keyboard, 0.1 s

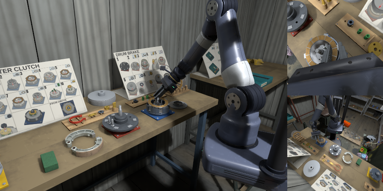R 74 444 1039, -67 74 -6, -18 -8 98, 22. Base. Camera 517, 0 39 92, 100 -1 0

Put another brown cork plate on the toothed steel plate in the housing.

> f5 x22
